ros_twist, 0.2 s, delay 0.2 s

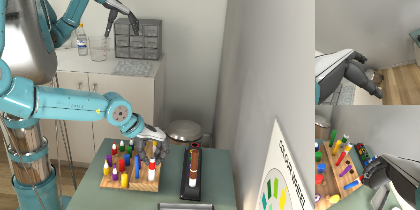R 362 -427 95, -1 0 -100, 100 9 -1, 10, tips 16 36 123, 23 61 125, 6 61 124. L 403 71 340, 0 0 -100, -100 0 0, 96, tips 15 12 123, 21 -106 124, 4 -106 125. Base. Camera 135 -1096 630, 30 84 -45, 94 -33 2

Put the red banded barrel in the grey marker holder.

right_twist: {linear: {x: 0.048, y: 0.029, z: 0.198}, angular: {x: -0.01, y: -0.01, z: -0.11}}
right_gripper: {position: 0.000}
right_thumb: {thumb_x: 0.000, thumb_y: 0.000, thumb_z: 0.000}
right_index: {index_x: 0.000, index_y: 0.000, index_z: 0.000}
right_middle: {middle_x: 0.000, middle_y: 0.000, middle_z: 0.000}
left_twist: {linear: {x: 0.000, y: 0.000, z: 0.000}, angular: {x: 0.00, y: 0.00, z: 0.00}}
left_gripper: {position: 0.096}
left_thumb: {thumb_x: 0.000, thumb_y: 0.000, thumb_z: 0.000}
left_index: {index_x: 0.000, index_y: 0.000, index_z: 0.000}
left_middle: {middle_x: 0.000, middle_y: 0.000, middle_z: 0.000}
cmd_vel: {linear: {x: 0.000, y: 0.000}, angular: {z: 0.00}}
